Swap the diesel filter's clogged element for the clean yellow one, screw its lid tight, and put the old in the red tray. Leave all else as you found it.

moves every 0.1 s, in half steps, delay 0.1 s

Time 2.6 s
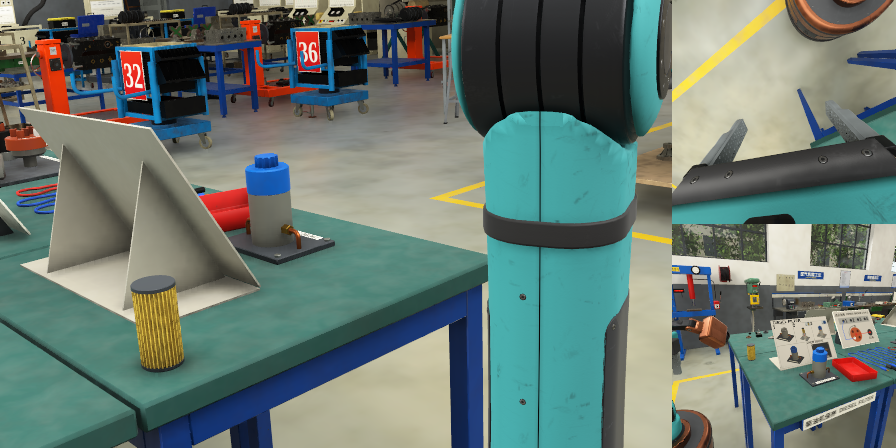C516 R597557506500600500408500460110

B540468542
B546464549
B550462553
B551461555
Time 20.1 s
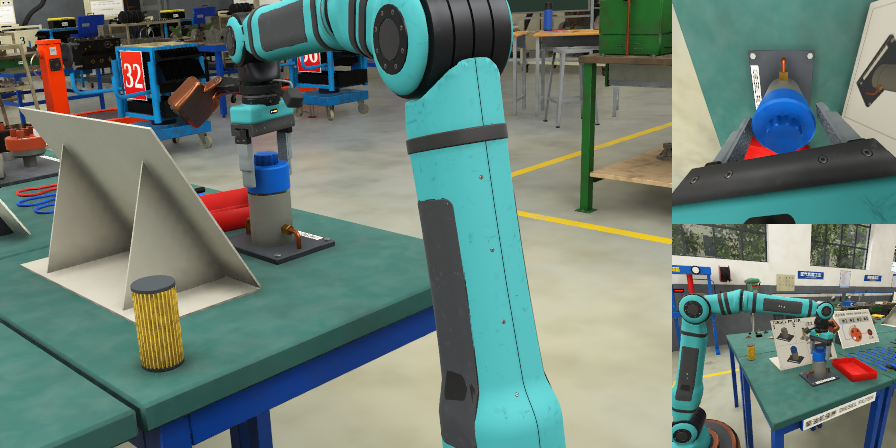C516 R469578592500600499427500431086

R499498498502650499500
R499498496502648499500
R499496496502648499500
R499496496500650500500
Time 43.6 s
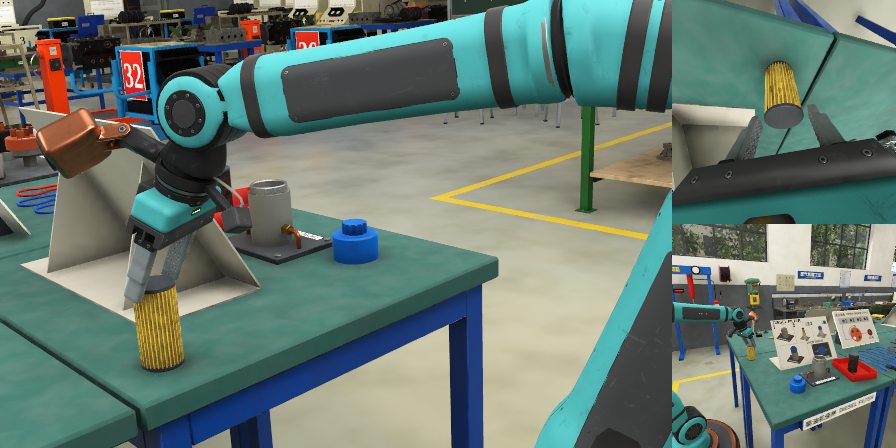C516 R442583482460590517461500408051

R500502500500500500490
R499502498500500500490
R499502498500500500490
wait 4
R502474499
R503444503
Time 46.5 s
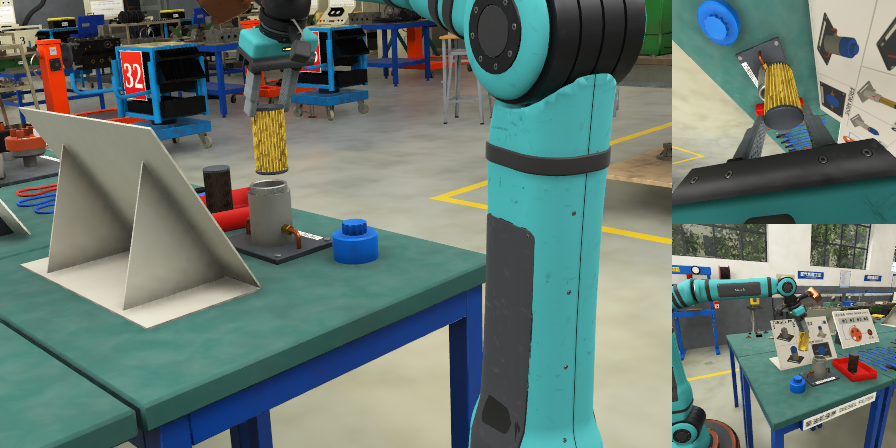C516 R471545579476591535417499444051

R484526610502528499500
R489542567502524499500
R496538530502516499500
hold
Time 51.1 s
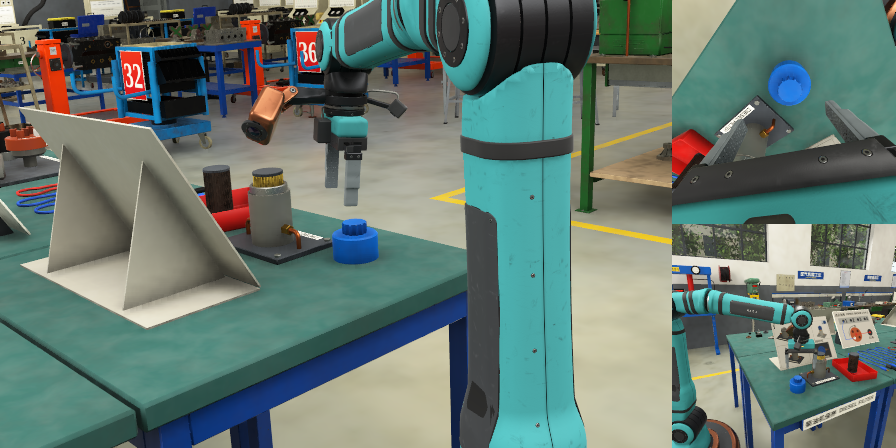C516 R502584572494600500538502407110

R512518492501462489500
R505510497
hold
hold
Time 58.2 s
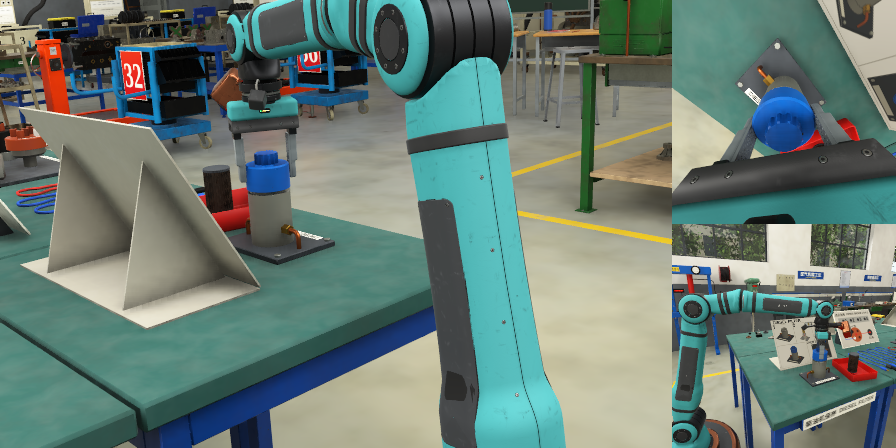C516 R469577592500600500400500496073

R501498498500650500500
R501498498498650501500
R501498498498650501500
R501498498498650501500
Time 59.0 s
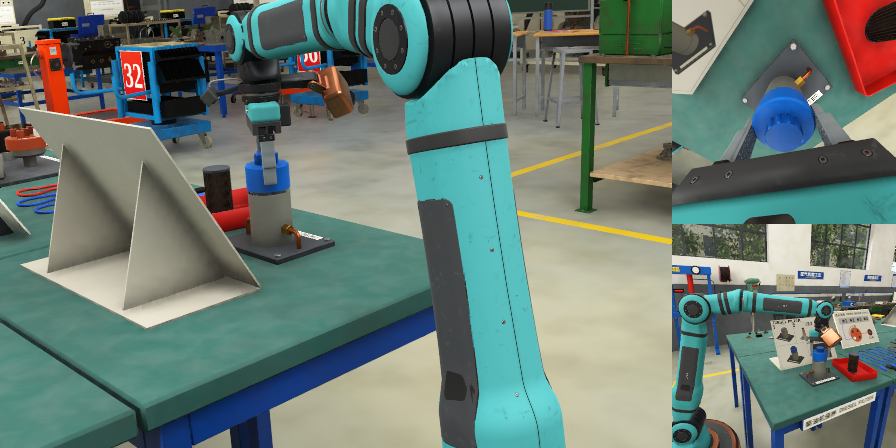C516 R469577592500600500502500600073

R501498498500650500500
R501498498500608500513
R501498498500524500500
R499498498501438502500
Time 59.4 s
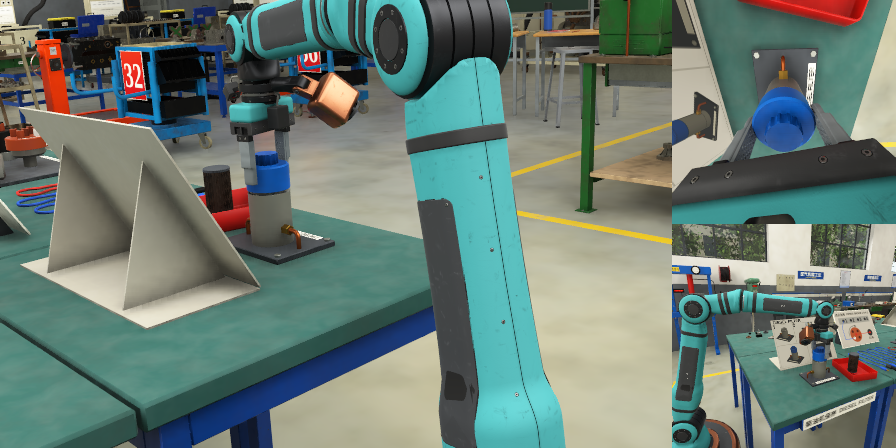C516 R469577592500600500568500573086

R499498498501384502500
R499498498500360500500
R499498498500352500500
R499498498500350500500
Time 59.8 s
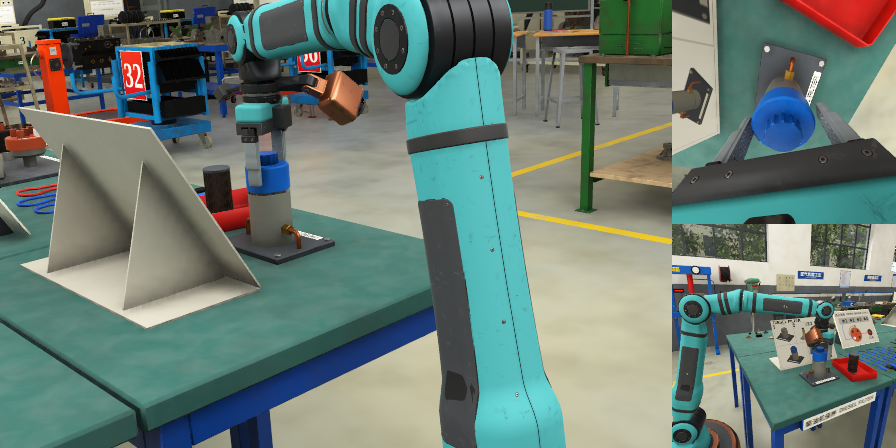C516 R469577593500600500517500598086

R499498498500350500500
R501496496502350499500
R501496496502350501500
R501496496502350501500
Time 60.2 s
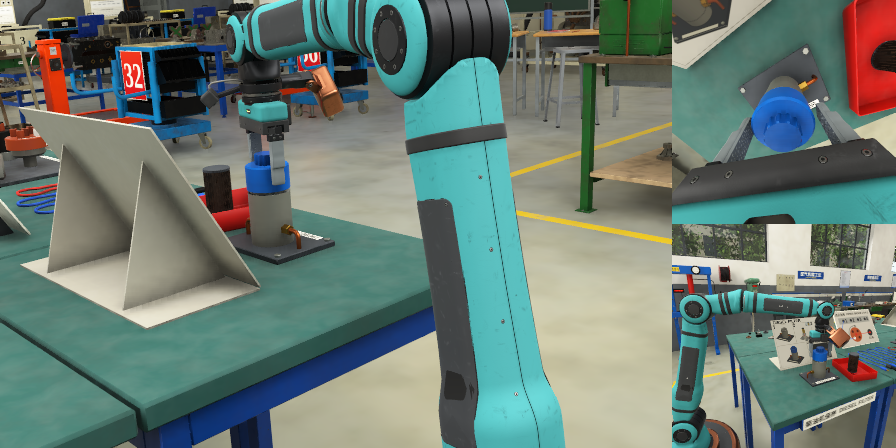C516 R469577593500600499440501580086

R501498498501350502500
R499498498500352500500
R499498498500352500500
R499496498501350502500
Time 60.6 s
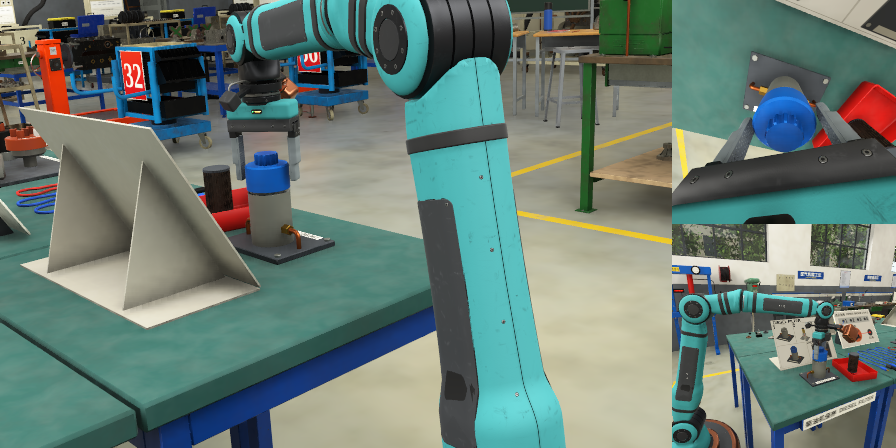C516 R469577592501600500401501511086

R501496498501350502500
R501496498501350502500
R501498498501350502500
R499498498500350500500
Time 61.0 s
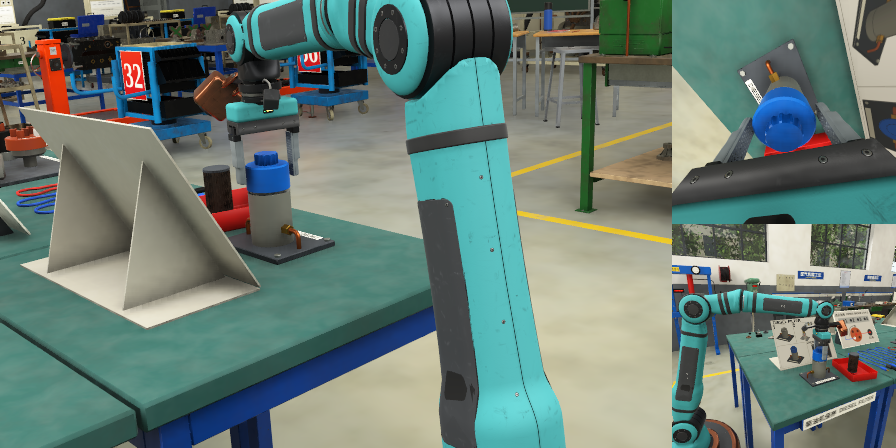C516 R469577592500600500424500435086

R499498498500352500500
R499496498500352500500
R499496498498352501500
R501496498498350501500
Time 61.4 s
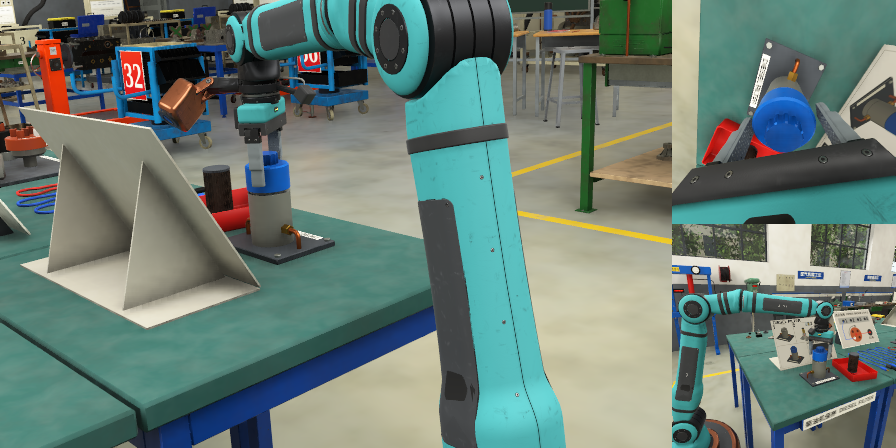C516 R469577593500600501495501400086

R501498498500350500500
R501498498500350500500
R499496498500350500500
R499496498499350498500
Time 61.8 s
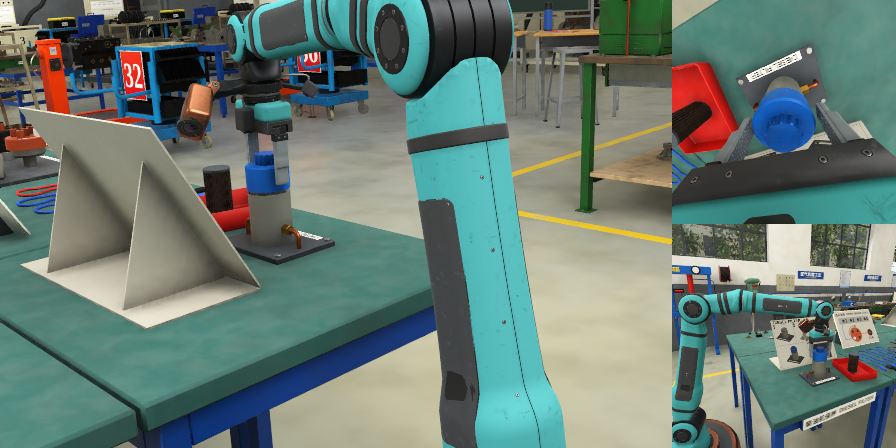C516 R469577592500600501570501428086

R499496498499350498500
R499498496499356498460
R499498496500424500460
R499498498500514500460
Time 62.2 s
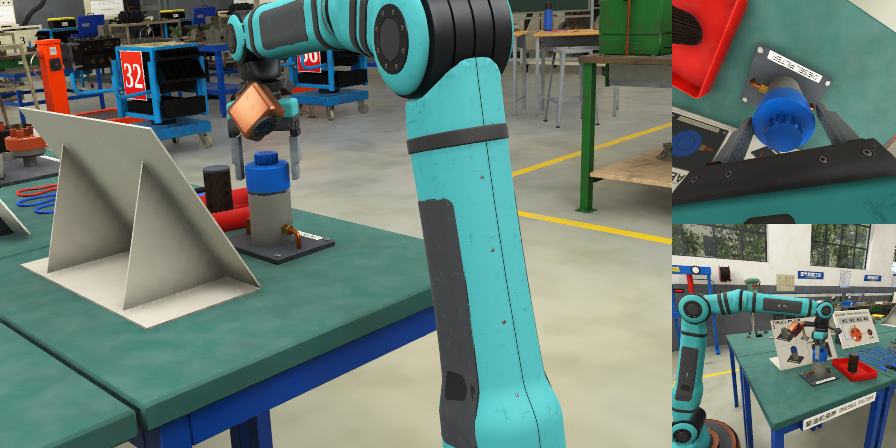C516 R469577592500600500600500500074

R501498498500590500490
R501498498500630500490
R501498498500644500490
R501498498500648500500
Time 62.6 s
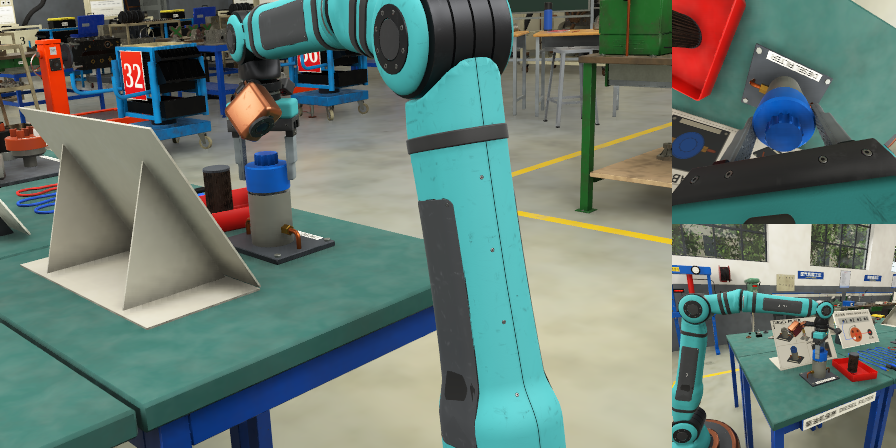C516 R469577592500600500592500460073

R501498498500650500500
R501498498500650500500
R501498498500650500500
R501498498500650500500
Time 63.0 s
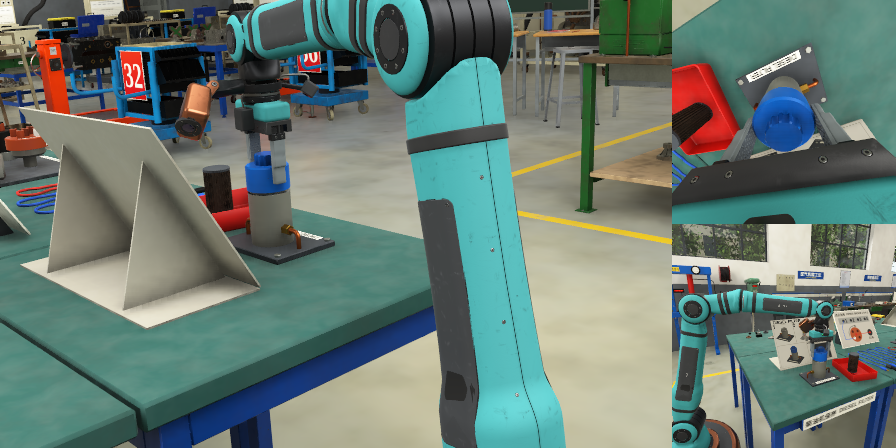C516 R469577592500600500534500406073

R501498498500650500500
R501498498500648500500
R501498498500648500500
R501498498500650500500
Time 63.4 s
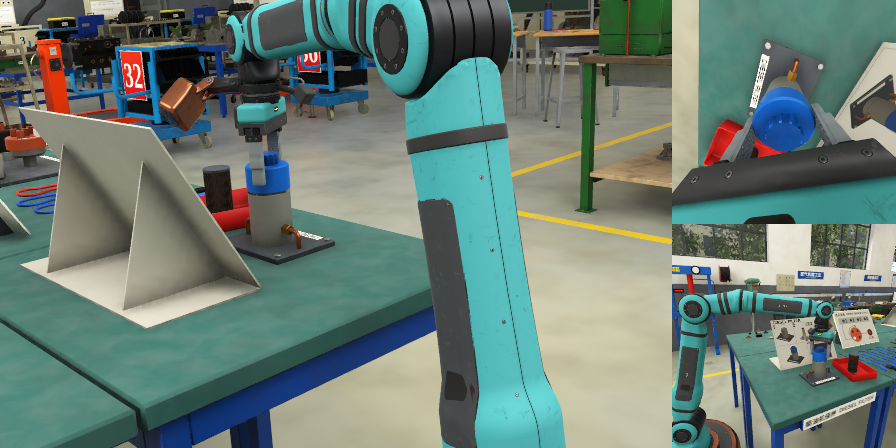C516 R469577592500600500455500411073

R501498498500650500500
R501498498500650500500
R501498498500650500500
R501498498500650500500
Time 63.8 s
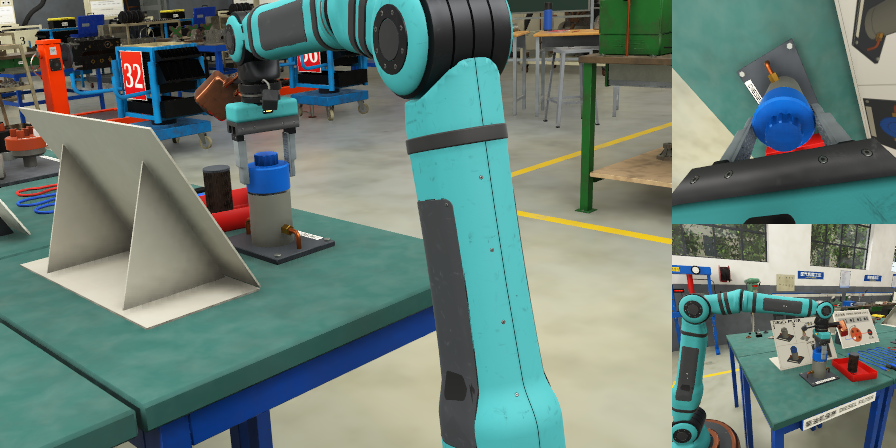C516 R469577592500600500407500462073

R501498498500650500500
R501498498500650500500
R501498498500650500500
R501498498500648500500
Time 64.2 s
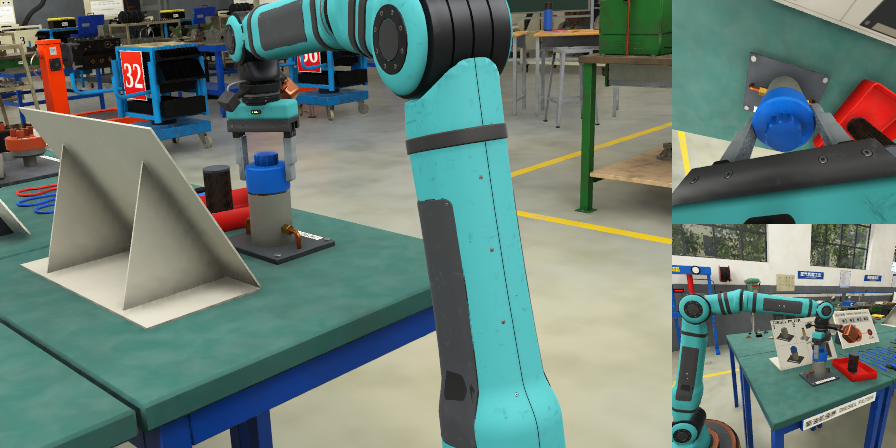C516 R469578592500600500414500551073

R501498498500648500500
R501498498500650500500
R501498498500650500500
R501498498500650500500
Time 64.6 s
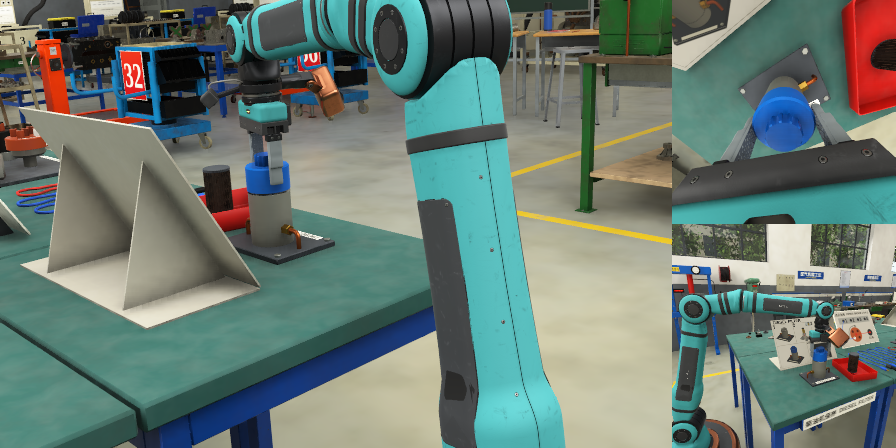C516 R469578592500600500478500598073

R501498498500650500500
R501498498500650500500
R501498498500636500500
R501498498500596500500
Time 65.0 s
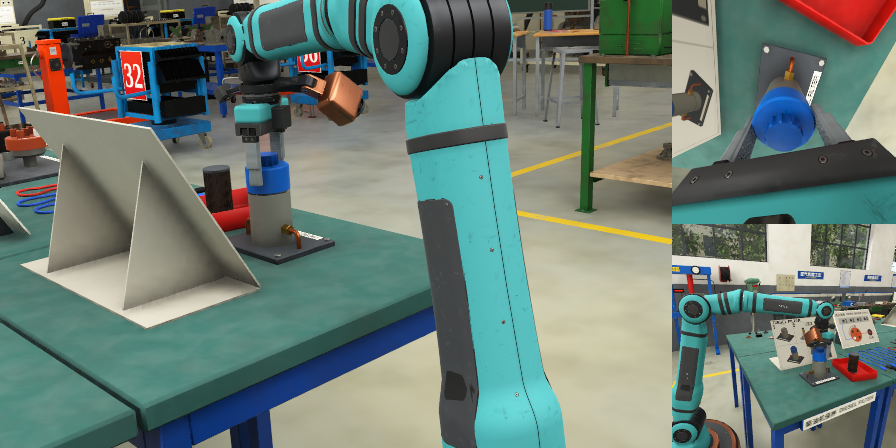C516 R469578592500600500556500583073

hold
hold
hold
hold
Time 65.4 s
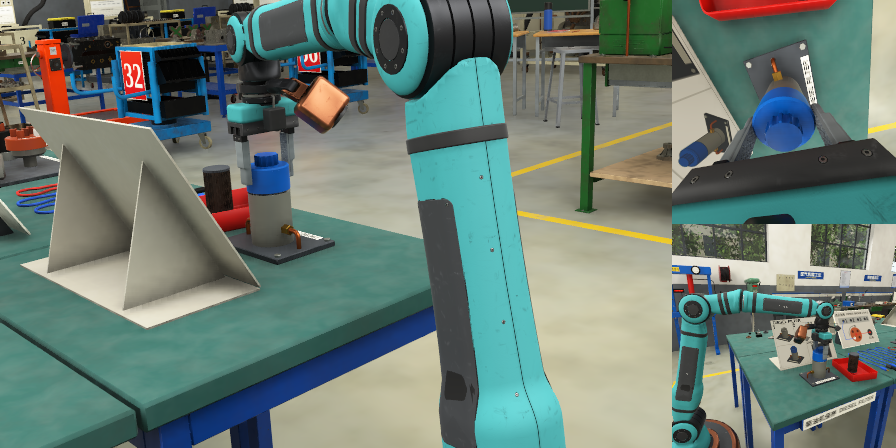C516 R469578592500600500579500561073

hold
R501498498500454500513
R501498498500408500500
R501498498500372500500
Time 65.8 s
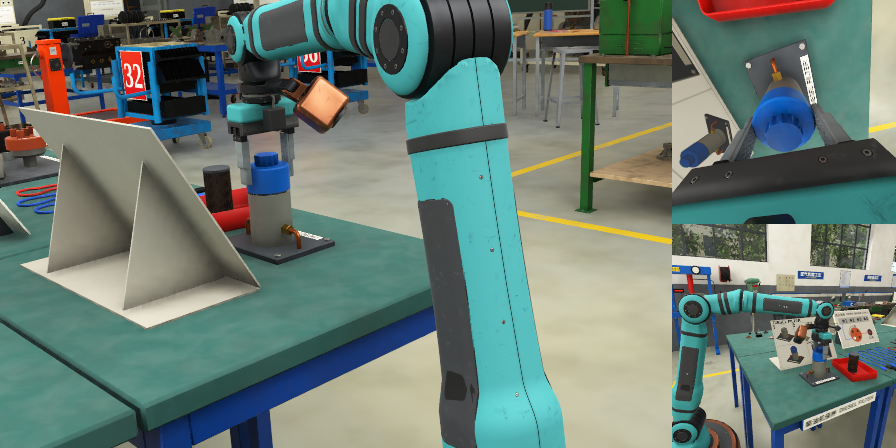C516 R469578592500600500573500568084

R499498498500356500500
R499498498502352499500
R499498498502352499500
R501496496502352499500
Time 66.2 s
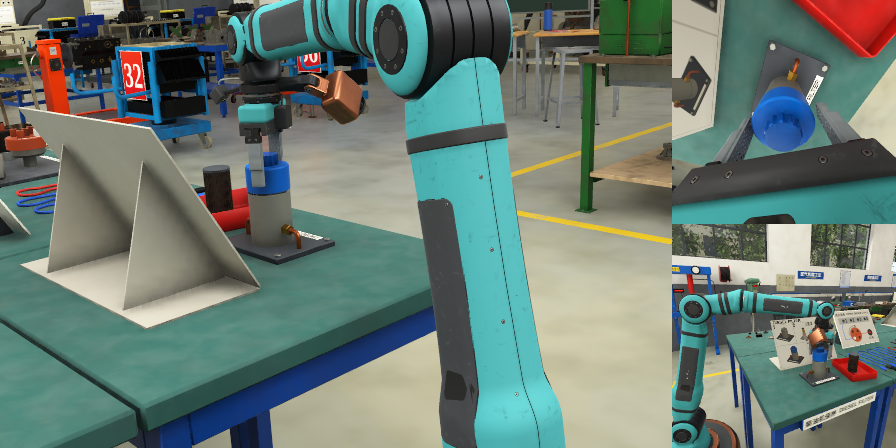C516 R469578593500600499505501600086

R501496496502352499500
R501496496500352500500
R499498498501352502500
R499498498501350502500
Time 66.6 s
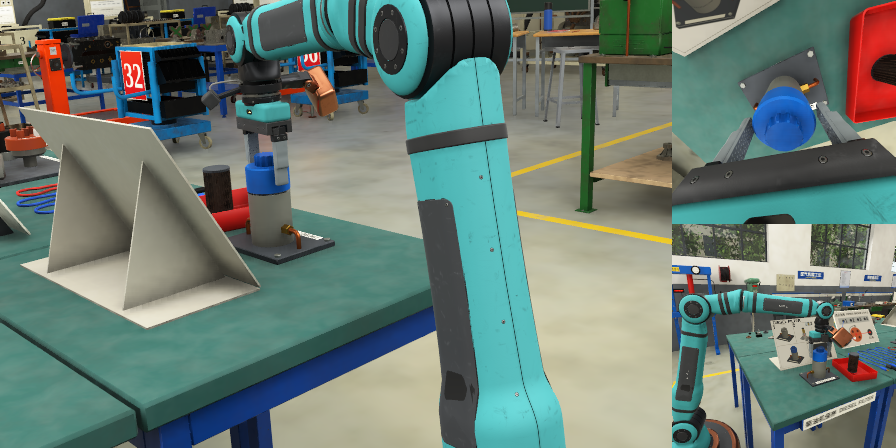C516 R469578592501600499431501573086

R499498498501350502500
R501496498501350502500
R501496498501352502500
R501498498501352502500
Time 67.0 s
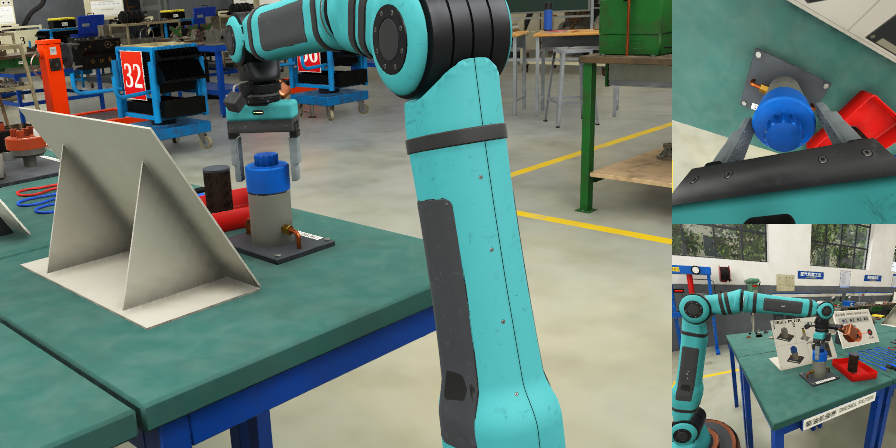C516 R469578592500600499400500500086

R499498498501352502500
R499498498501352502500
R499496498500352500500
R501496498500352500500
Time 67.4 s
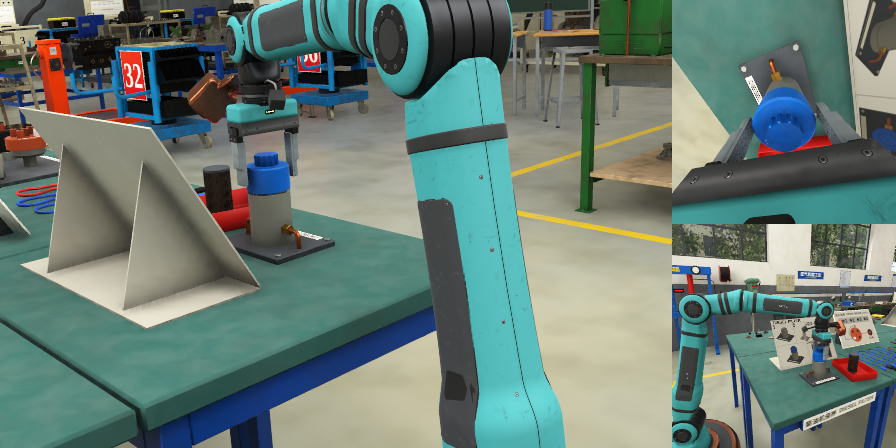C516 R469578593500600500431500427086

R499496498500350500500
R499498498500350500500
R499498498500366500460
R501498498500442500460
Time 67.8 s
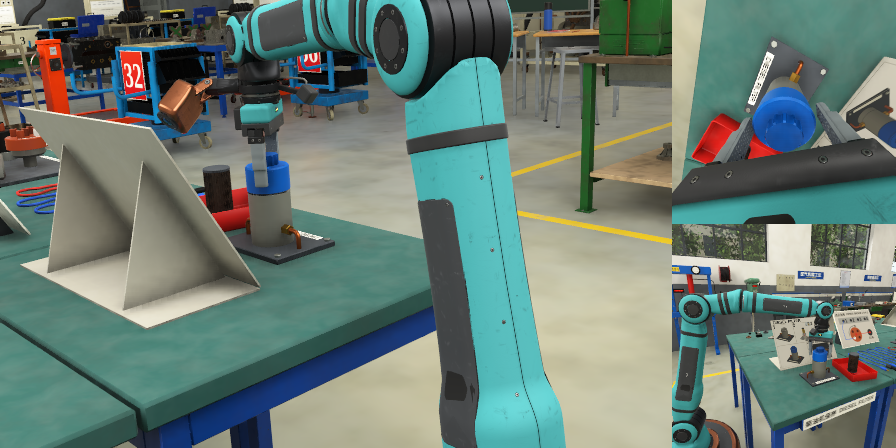C516 R469578593500600501506500400086

R501498498498528501460
R501498498498598501490
R501498498498632501490
R501498498500644500490
